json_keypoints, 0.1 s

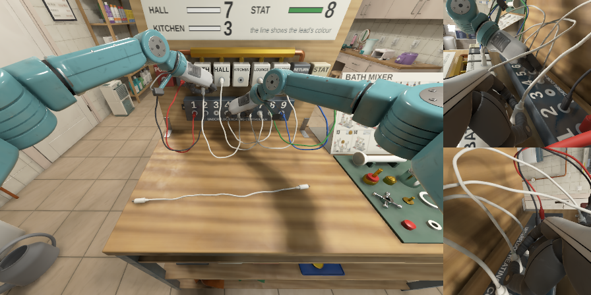R 734 -67 109, 62 -6 -78, 0 100 -7, 2, tips 18 34 107, 18 58 108, 6 45 62. L 744 66 205, 69 0 -72, 0 100 0, 2, tips 20 -34 106, 18 -57 108, 6 -45 62. Base. Head 0 41. Camera 198 0 412, 75 0 -66, 0 -100 0
{"right": {"points": [659.8, -60.0, 202.5, 734.4, -77.9, 109.5, 734.3, -55.5, 107.8], "thumb": [17.6, 33.8, 106.7], "index": [18.3, 57.9, 108.1], "middle": [6.3, 44.6, 61.9]}, "left": {"points": [660.9, 66.3, 291.6, 744.1, 77.5, 205.2, 744.1, 55.5, 205.1], "thumb": [19.8, -34.3, 106.1], "index": [18.4, -57.1, 108.0], "middle": [6.3, -45.5, 62.4]}, "base": [0.0, 0.0, 0.000], "head": [0.001, 0.722]}

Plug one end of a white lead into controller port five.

{"right": {"points": [662.1, -60.9, 202.8, 736.7, -77.8, 109.8, 736.7, -57.3, 108.2], "thumb": [18.2, 55.8, 92.7], "index": [23.3, 37.8, 94.0], "middle": [6.3, 44.6, 62.0]}, "left": {"points": [648.9, 67.6, 297.6, 732.1, 76.3, 211.0, 732.1, 56.3, 211.3], "thumb": [19.8, -48.3, 99.1], "index": [21.4, -44.1, 100.0], "middle": [6.3, -45.4, 62.4]}}
